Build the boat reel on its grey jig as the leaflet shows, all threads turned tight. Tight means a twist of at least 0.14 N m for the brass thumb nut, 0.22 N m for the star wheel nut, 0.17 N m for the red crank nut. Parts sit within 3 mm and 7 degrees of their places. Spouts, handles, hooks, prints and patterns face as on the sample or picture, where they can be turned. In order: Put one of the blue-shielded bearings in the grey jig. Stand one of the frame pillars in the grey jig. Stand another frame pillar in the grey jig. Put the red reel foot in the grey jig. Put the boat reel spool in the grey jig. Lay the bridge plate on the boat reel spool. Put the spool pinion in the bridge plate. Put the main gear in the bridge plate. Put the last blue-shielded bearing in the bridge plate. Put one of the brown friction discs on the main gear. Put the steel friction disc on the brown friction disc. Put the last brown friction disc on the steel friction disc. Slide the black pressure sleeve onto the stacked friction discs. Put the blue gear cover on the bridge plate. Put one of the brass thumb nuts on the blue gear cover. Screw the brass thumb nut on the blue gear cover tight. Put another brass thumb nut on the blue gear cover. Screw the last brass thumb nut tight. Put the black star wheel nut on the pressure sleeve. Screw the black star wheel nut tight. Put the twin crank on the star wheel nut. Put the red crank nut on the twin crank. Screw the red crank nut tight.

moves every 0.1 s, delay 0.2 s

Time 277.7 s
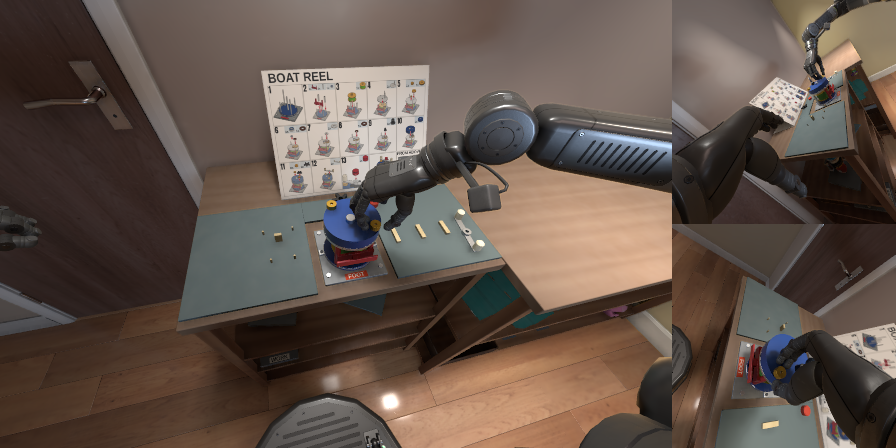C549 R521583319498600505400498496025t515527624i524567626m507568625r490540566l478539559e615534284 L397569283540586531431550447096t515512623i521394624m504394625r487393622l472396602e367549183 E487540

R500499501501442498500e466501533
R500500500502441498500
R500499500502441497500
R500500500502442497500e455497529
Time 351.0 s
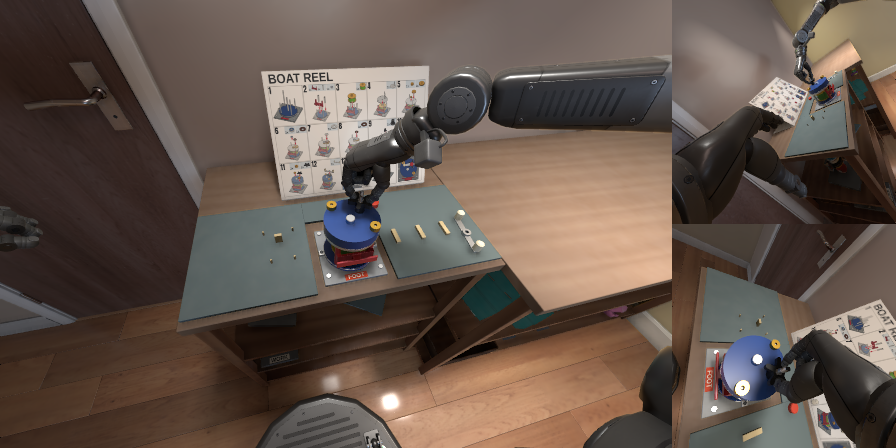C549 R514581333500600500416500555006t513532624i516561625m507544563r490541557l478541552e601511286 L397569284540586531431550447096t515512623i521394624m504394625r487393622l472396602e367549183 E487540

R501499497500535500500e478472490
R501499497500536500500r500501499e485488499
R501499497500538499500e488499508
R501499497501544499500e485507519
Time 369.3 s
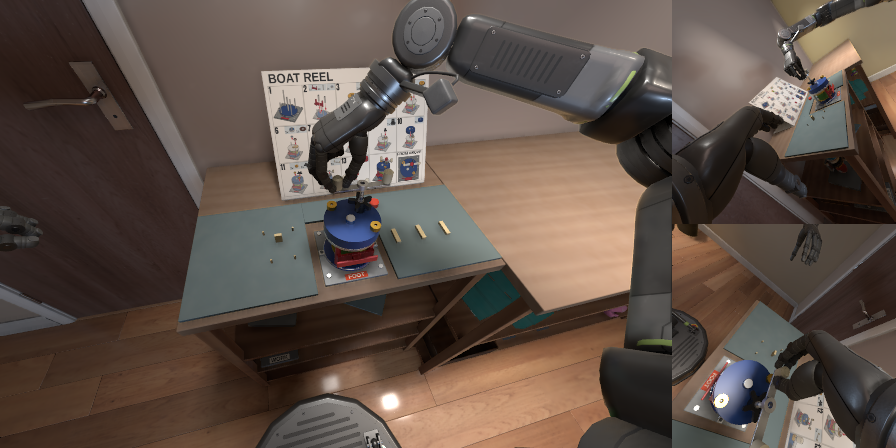C549 R502568329502600501402502481010t515534624i524558625m506560625r490543556l478542551e593528301 L397569284540586531431550447096t515512623i521394624m504394625r487393622l472396602e367549183 E487540

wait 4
R503499499
hold
hold
hold
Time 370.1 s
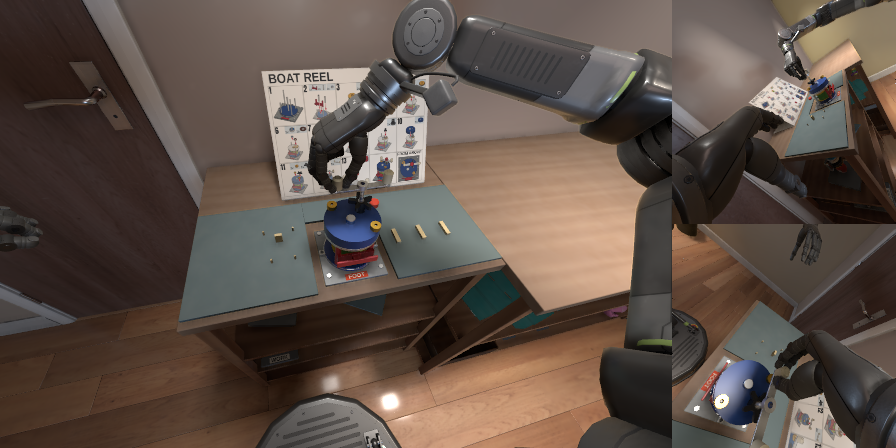C549 R502568329502600501402502482010t515534624i524558625m506560625r490543556l478542551e593528301 L397569284540586531432550447096t515512623i521394624m504394625r487393622l472396602e367549183 E487540

R501502498503500499500
R501504498505500498500
R502504498505500498500
hold
R502500499
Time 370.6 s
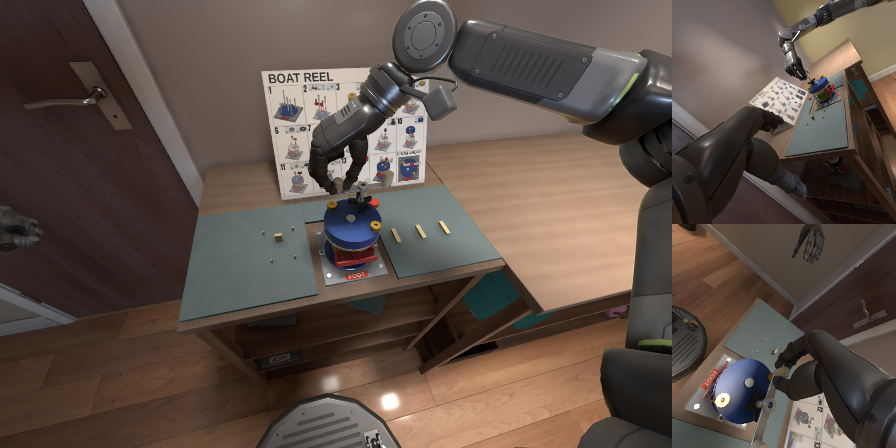C549 R502569328504600506402505482010t515534624i524558625m506560625r490543556l478542551e594528301 L397569284540586531431550447096t515512623i521394624m504394625r487393622l472396602e367549183 E487540

hold
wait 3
R501500499500500501500
R501501499
R501507498
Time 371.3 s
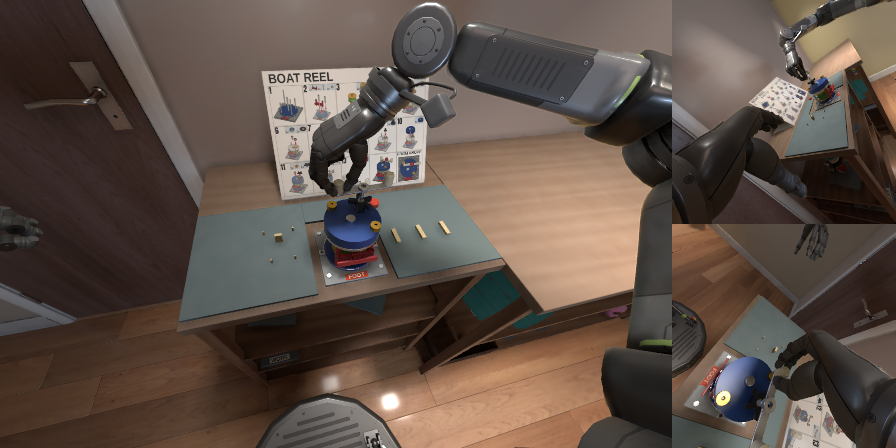C549 R503570328504600506402505482010t515534624i524558625m506560625r490543556l478542551e594528301 L397569284540586531431550447096t515512623i521394624m504394625r487393622l472396602e367549183 E487540

R500512499
R501515499t500510497i500497499m499494498
R503513500
R503507499
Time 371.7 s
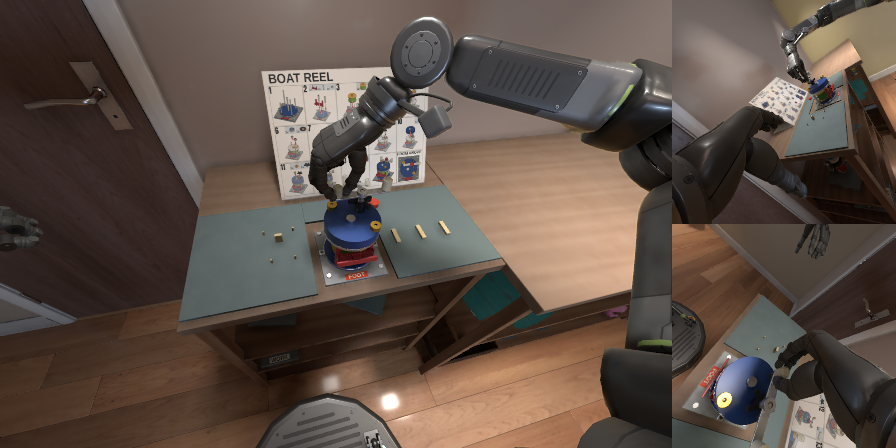C549 R502574328504600506402505482010t515534624i524558625m506560625r490543556l478542551e594530301 L397569284540586531431550447096t515512623i521394624m504394625r487393622l472396602e367549183 E487540

hold
hold
hold
R502500500500500501500t500505499i500498500m500497499
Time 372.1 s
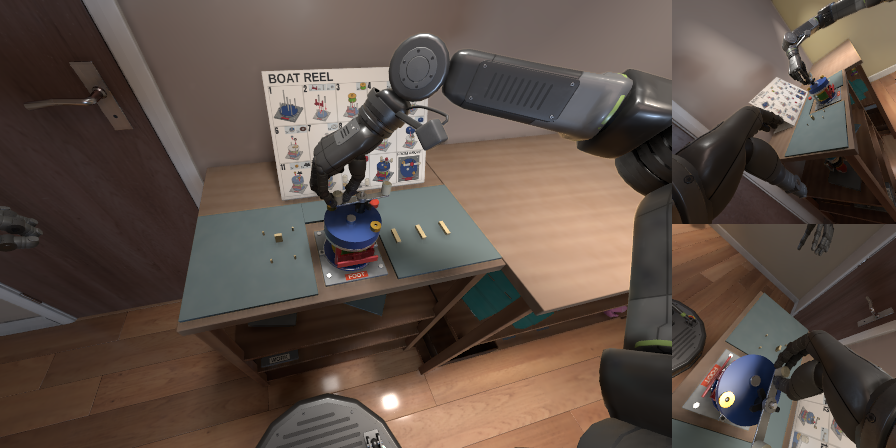C549 R503576328504600506402505482010t515534624i524558625m506560626r490543556l478542551e595531301 L397569284540586531432550447096t515512623i521394624m504394625r487393622l472396602e367549183 E487540

Rt501500500i499500500m500499500
Rt500499500i500501500m500501500
Rt500498500i500502500m500501500
Rt500498500i500502500m500502500
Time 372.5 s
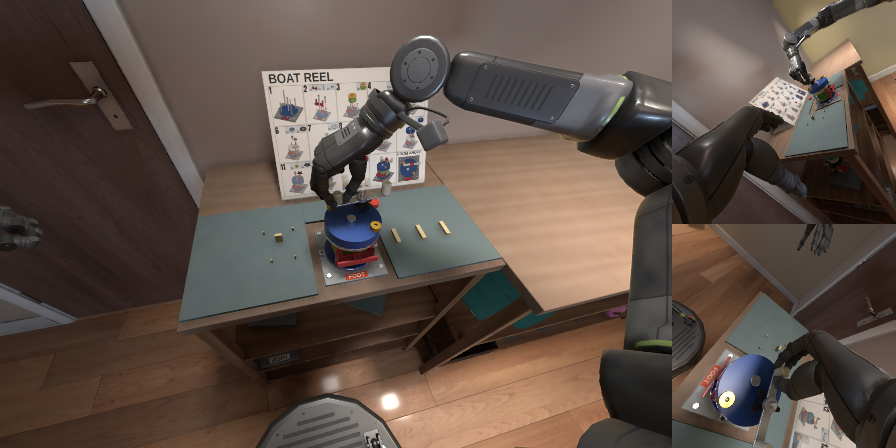C549 R503576328503600506402504482012t515533624i524559625m506561626r490543556l478542551e595531301 L397569284540586531432550447096t515512623i521394624m504394625r487393622l472396602e367549183 E487540

Rt500497500i500503500m500503500
Rt500496500i500504499m500504499
Rt500497500i500503500r500500501
Rr500499502l500499501
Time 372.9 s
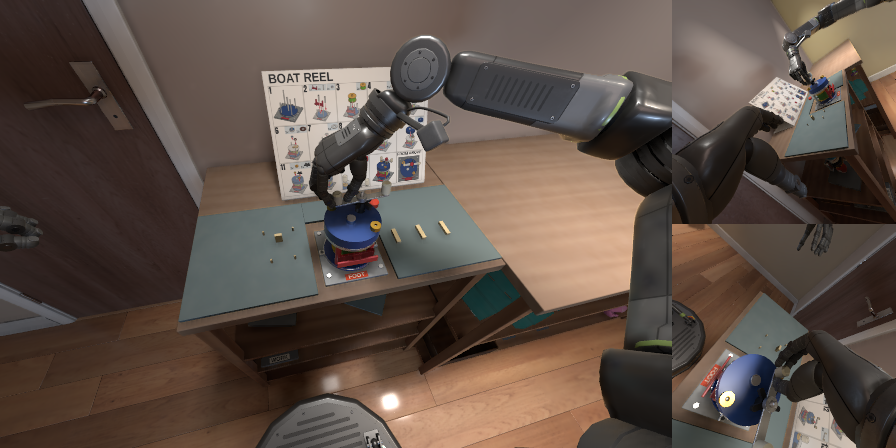C549 R503576328503600506402504482018t515530624i524562625m506564626r490543556l478542551e595531301 L397569284540586531431550447096t515512623i521394624m504394625r487393622l472396602e367549183 E487540

Ri500501500
R501494499r500500502l500500501
R501485499r500500501l501500502e498491498
R501478499r500500502l500500502
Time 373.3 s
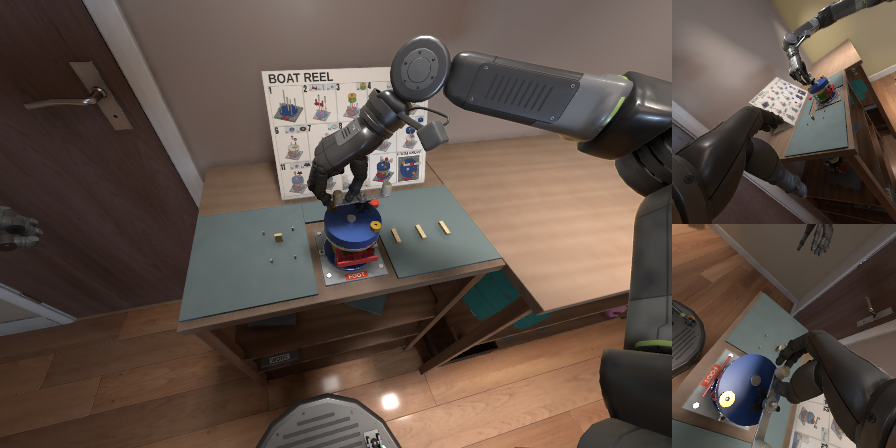C549 R503575328503600506402504482022t515528624i524564625m506566625r490542558l478541553e595531301 L397569284540586531431550447096t515512623i521394624m504394625r487393622l472396602e367549183 E487540

R501478499m501499500l501498503
R501485499i500501500r500500502l501498503
R501492500r500500502l500500503
Rr500500502l500500503
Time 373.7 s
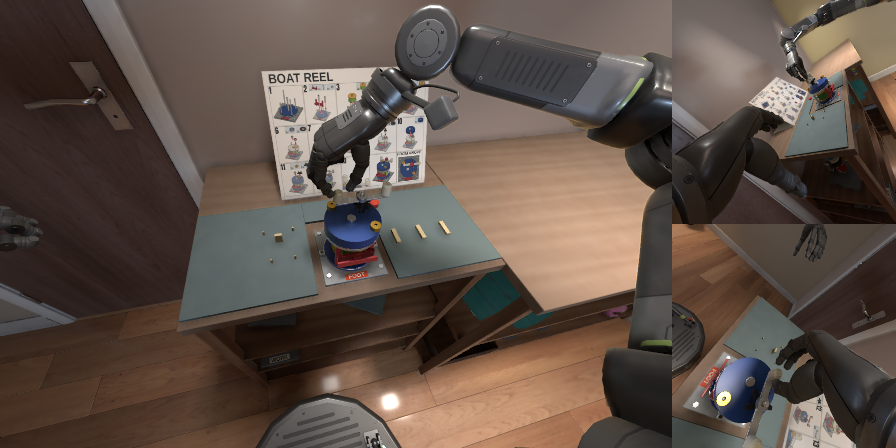C549 R503569328503600506402504482022t515528624i524565625m506566625r490542561l479540556e595528300 L397569284540586531432550447096t515512623i521394624m504394625r487393622l472396602e367549183 E487540

Rr500500502l501499502
Rr500500502l501499502
Ri499500501r500500502
Rt500495501i499506502m499497498
Rt500483502i497519503m499485486r500499501
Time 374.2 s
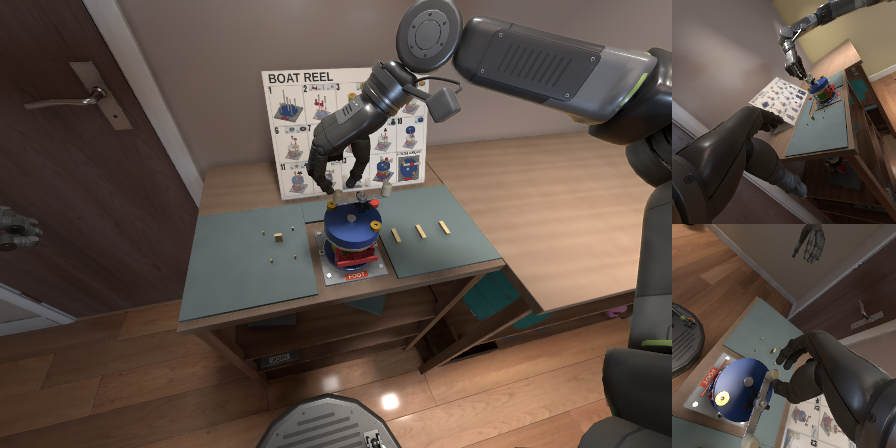C549 R503568328503600506402504482022t515528624i524566625m507565625r490541564l479539559e594528300 L397569284540586531432550447096t515512623i521394624m504394625r487393622l472396602e367549183 E487540

Rt500470501i495531500m499477467r500499501
Rt500467498i495532497m500482460
Rt500476497i494520496m501494469r500500501
Ri496509497m501500485r500500501
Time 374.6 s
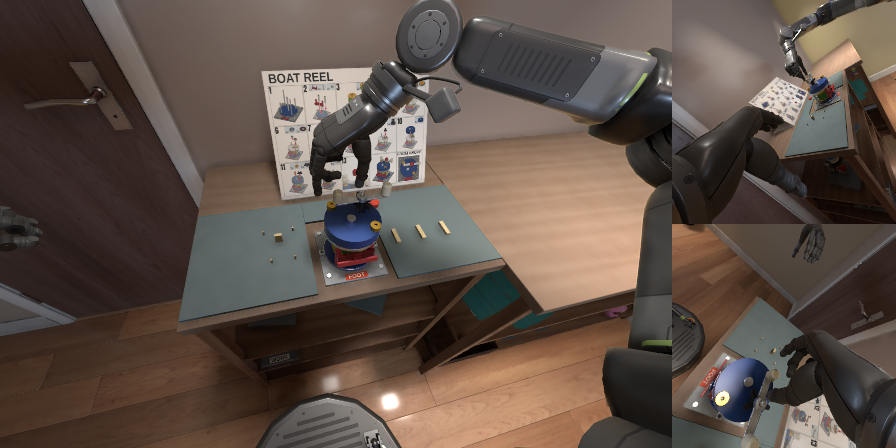C549 R503568328503600506402504482061t515496625i519601626m505542586r490540565l479539559e594528300 L397569284540586531432550447096t515512623i521394624m504394625r487393622l472396602e367549183 E487540

hold
Rm500501496
hold
hold
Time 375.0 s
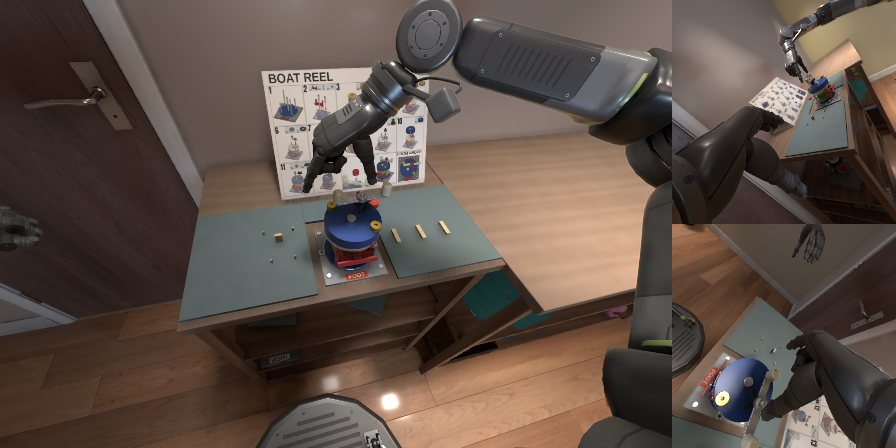C549 R503568328503600506402504482071t515488623i515605624m506543577r490540566l479539559e594528300 L397569284540586531432550447096t515512623i521394624m504394625r487393622l472396602e367549183 E487540

hold
R502498500t500502501i500498501
R504492503500499500500t500510501i499488502
R508488508t500515501i499483501
R515495519500498500500
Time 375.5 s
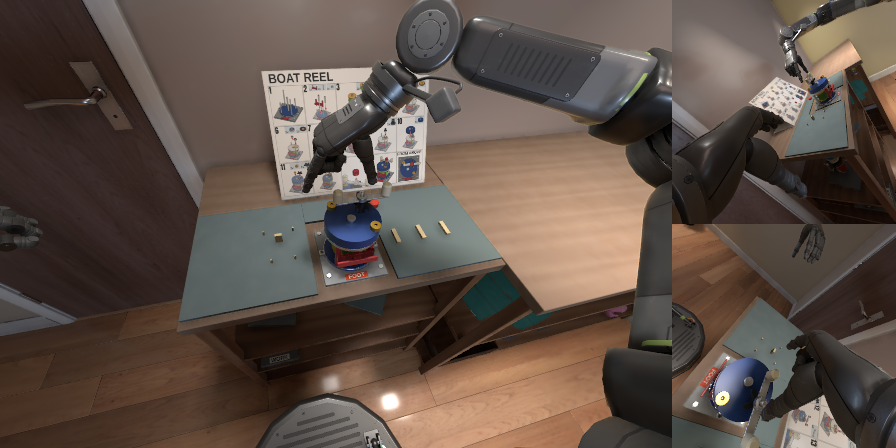C549 R503566329503600506402504481062t515493624i515597626m506544575r490540566l479539559e594527300 L397569284540586531431550447096t515512623i521394624m504394625r487393622l472396602e367549183 E487540

R523509529499497501500i500490500
R528524536498496501500i500489500e503517504
R530532539498496501500t500502498i501487500
R529538539498496500500t500508500i500488500
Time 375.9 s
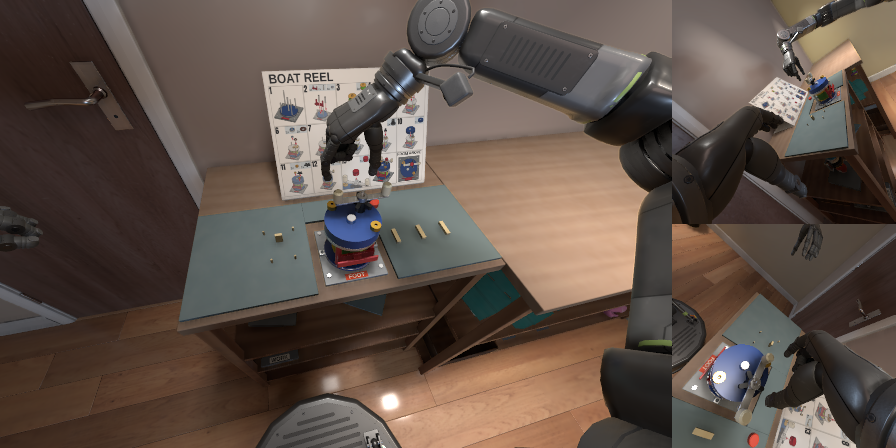C549 R512571340502600504403503477043t515504625i515581625m506544575r490540566l479539559e595531301 L397569284540586531431550447096t515512623i521394624m504394625r487393622l472396602e367549183 E487540

R528540537498496501500t500512500i500495500
R527543534499496501500t500511500i500497500
R525543531499496501500t500510500i500498500e491521508
R522544527499496500500t500499500i500496500e488519508
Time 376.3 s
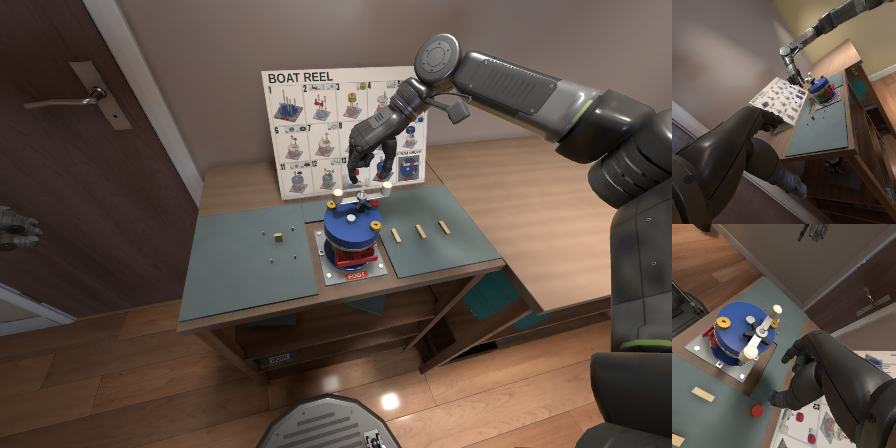C549 R522587354500600502404501472027t515516625i515573625m506543574r490540566l479539559e594541304 L397569284540587531431550447096t515512623i521394624m504394625r487393622l472396602e367549183 E487540

R518541521499497500500t501505499i501490499m500500498r500500498l500500499
R511533512500498500500t500503500i500499500m500501500r500499500l500500501
R505523504500499500500t500507499i500497499m500500499r500499500l501500500
R501511500t500501500i500505500m500500501r500500501l500500501
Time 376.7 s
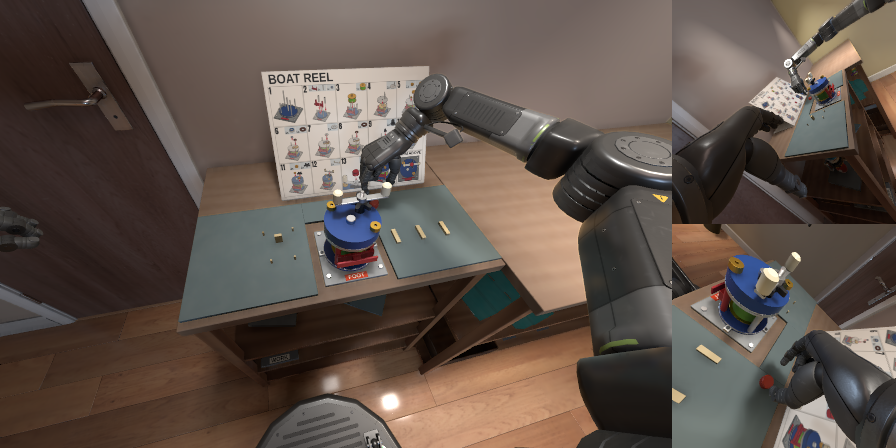C549 R528602362500600500405500468020t515521624i516568625m506544573r490540565l479539560e589548307 L397569284540587531431550447096t515512623i521394624m504394625r487393622l472396602e367549183 E487540

R501505498i500503500
hold
R501499499
hold
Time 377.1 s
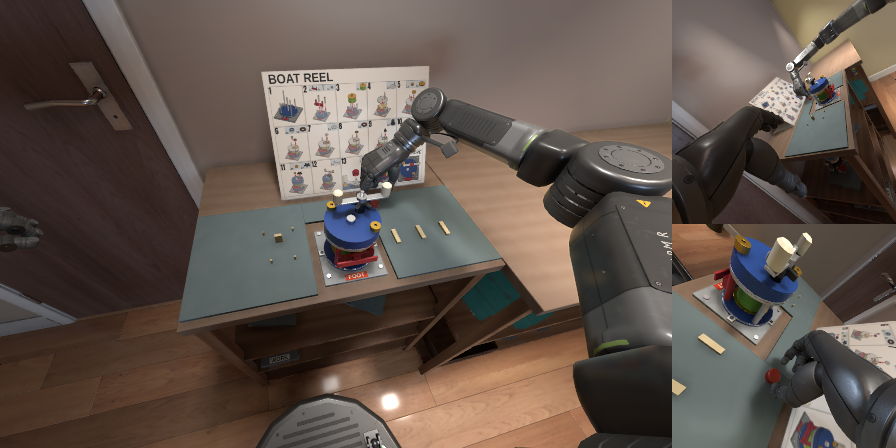C549 R528605361500600500405500468020t515522624i516571625m506543574r490540566l478539560e589550307 L397569284540586531431550447096t515512623i521394624m504394625r487393622l472396602e367549183 E487540

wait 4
R500499499
hold
hold
hold
R501505500
R501510500
R501513499
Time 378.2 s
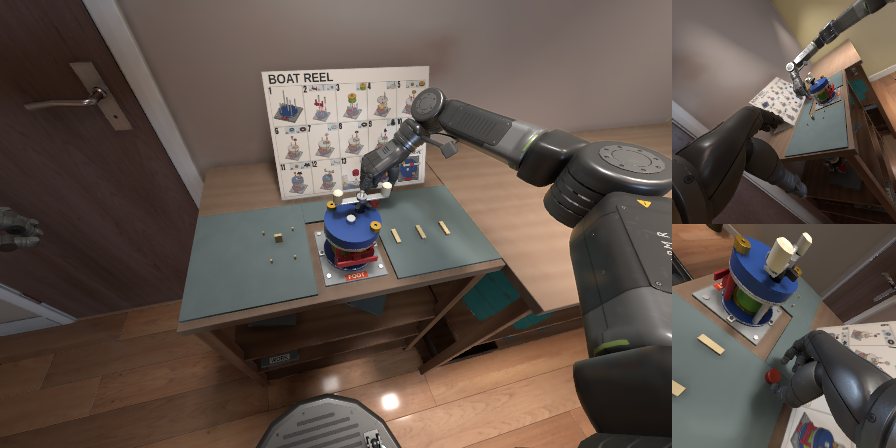C549 R528605362500600500405500468021t515522624i516571625m506543574r490540566l478539560e589550307 L397569284540586531431550447096t515512623i521394624m504394625r487393622l472396602e367549183 E487540

R501511499
R501507499
hold
hold
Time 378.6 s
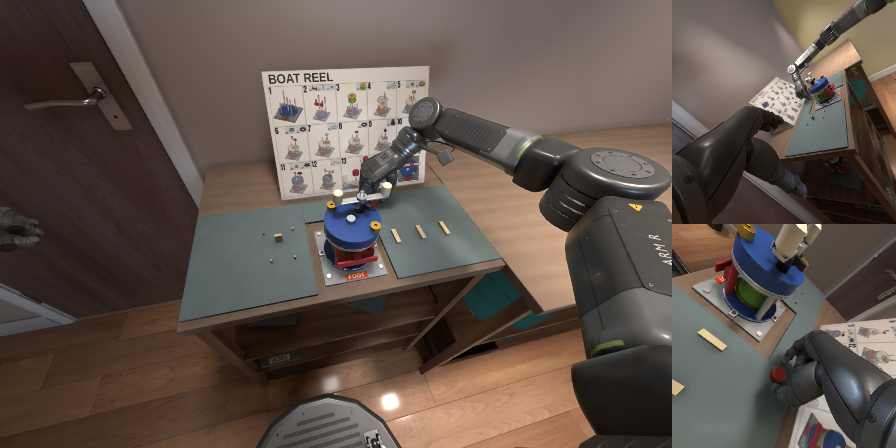C549 R528610361500600500405500468021t515522624i516571625m506543574r490540566l478539560e589553307 L397569284540586531431550447096t515512623i521394624m504394625r487393622l472396602e367549183 E487540

Rt500502500i500499500
Rt500505500i500497500
hold
Rt500504500i500497500
Rt499503500i499497500
Rt499503500i499497500
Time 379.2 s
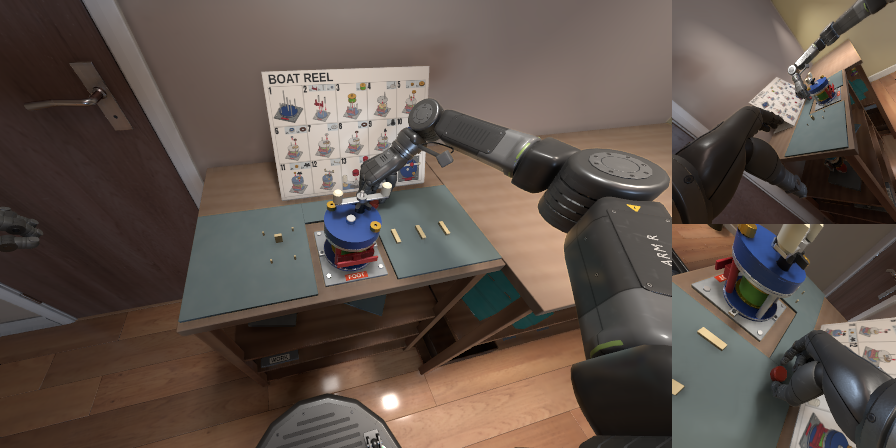C549 R528610362500600500405500468015t515526624i516569625m506543574r490540566l478539560e589553308 L397569284540586531431550447096t515512623i521394624m504394625r487393622l472396602e367549183 E487540

Rt500503500i500497500
Rt500504500i500496500
Rt500501500i500499500
Rt501505499i501495499m500500499r500500498l501500498
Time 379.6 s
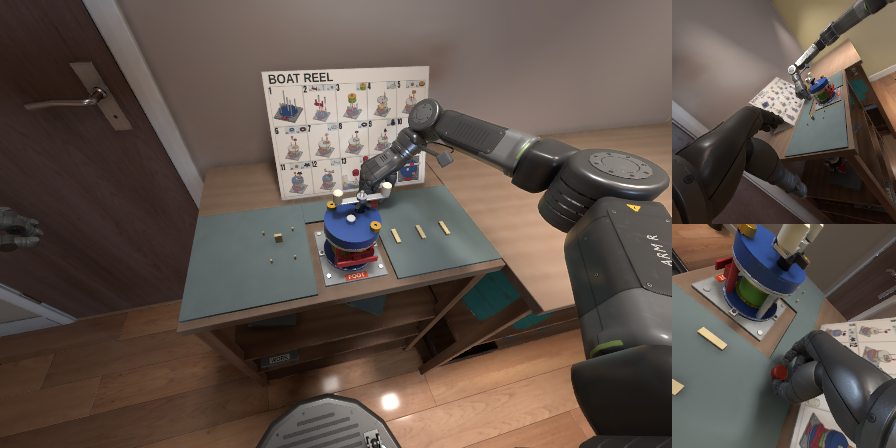C549 R528610362500600500405500468011t515529624i515566625m506543574r490540566l478539560e589553308 L397569284540586531431550447096t515512623i521394624m504394625r487393622l472396602e367549183 E487540

Rt501506498i501494498m500500497r500500497
Rt501507498i501492498r500500497l501500497
Rm500500497r500500497l501500497
Rm500500497r500500497
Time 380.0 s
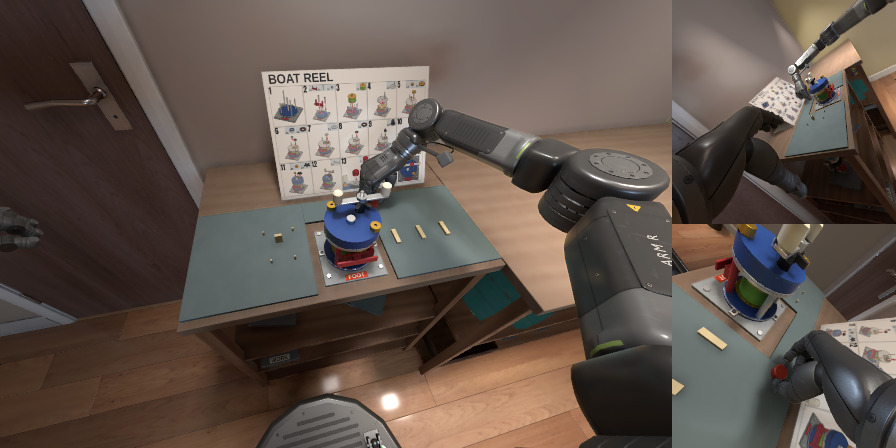C549 R528610362500600500405500468010t515530624i516565625m506544572r490540563l479539558e589553308 L397569284540586531431550447096t515512623i521394624m504394625r487393622l472396602e367549183 E487540

Rm500500497r500500497l500500498
Rm500500497r500500497l500500498
R501496499
R501490499m500500497r500501498l500501498
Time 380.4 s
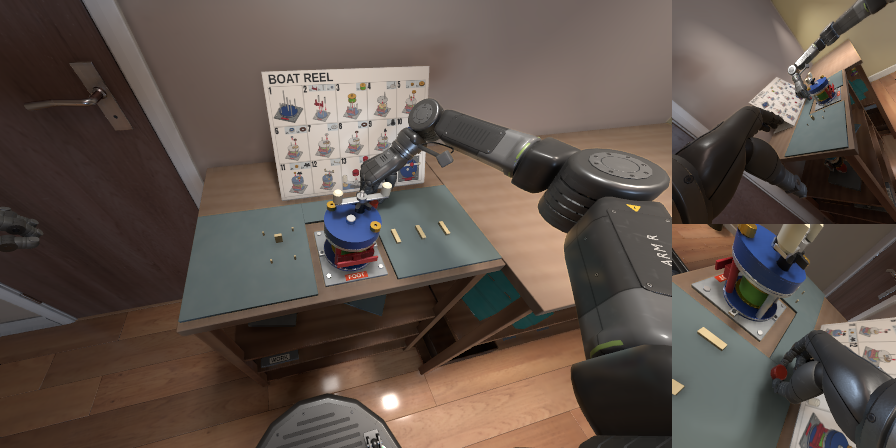C549 R528610362500600500405500468010t515530624i516565625m506544568r490540560l479539555e589553308 L397569284540586531431550447096t515512623i521394624m504394625r487393622l472396602e367549183 E487540

R501481499500495500500
R500472499500486500500e486487505
R499465497500477500500i501494499m500501499r500502499l500501499e476484509
R498460493500470500500e471482510
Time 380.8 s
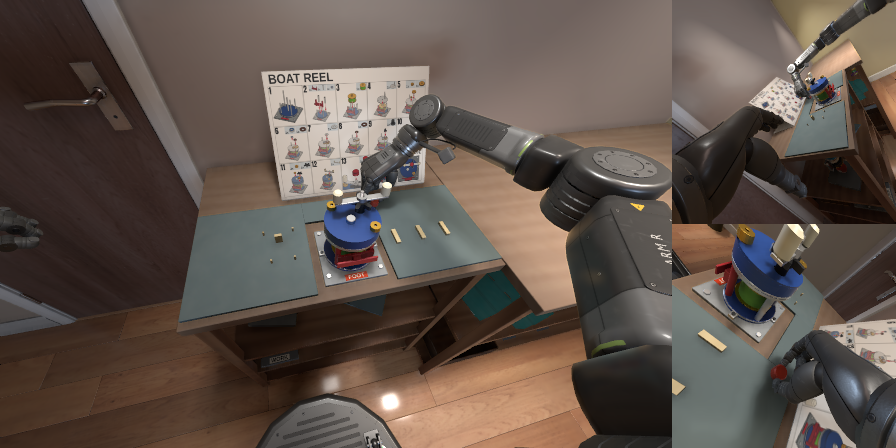C549 R528604361500600500408500461010t515530624i515565625m506544565r490541558l479540553e587550308 L397569284540587531431550447096t515512623i521394624m504394625r487393622l472396602e367549183 E487540

R496459489500467500500e470482508
R494459486500466500500
R493461482500467500500
R491462478500467500500
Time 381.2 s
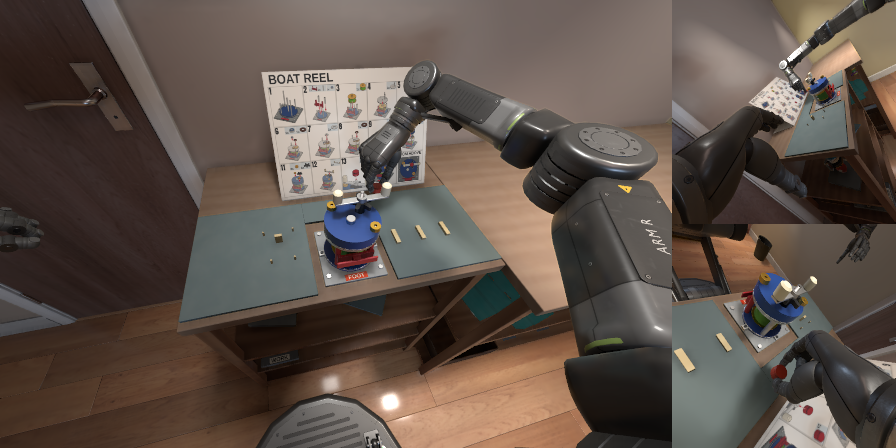C549 R526589358500600501431500427010t515530624i516565625m506545564r490542557l478541552e577543312 L397569284540587531431550447096t515512623i521394624m504394625r487393622l472396602e367549183 E487540

R490465475500467499500e479479501
R488468472500466499500e480467497
R487472469500467500500e482456493
R486475467499467500500e481452488 Le500498501
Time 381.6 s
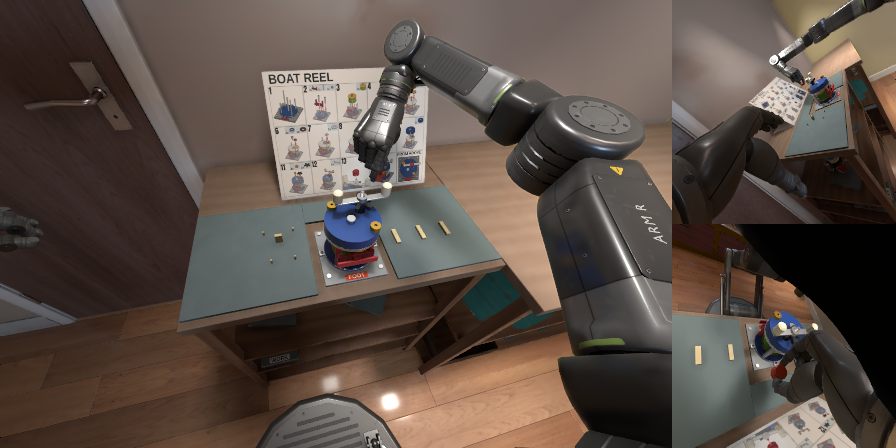C549 R523577351500600501464501407010t515530624i516565625m506545564r490542557l478541552e569535312 L397569284540586531431550447096t515512623i521394624m504394625r487393622l472396602e367549183 E487540

R486481466499468500500e482458487
R486489466499469500500e485470489
R488496471500474500500e490482493
R493503481500481500500
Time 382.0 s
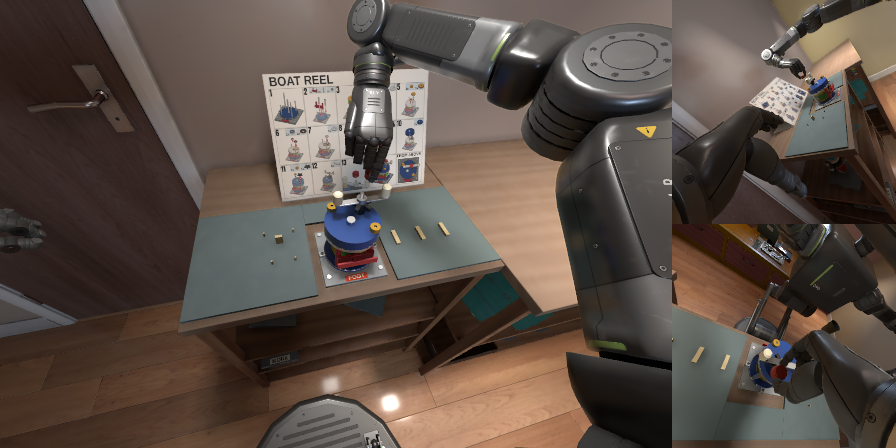C549 R517569339500600500508500400010t515530624i516565625m506545564r490542557l478541552e563519308 L397570284540586531432550447096t515512623i521394624m504394625r487393622l472396602e367549183 E487540

R497507490500489500500
R500506496
hold
hold
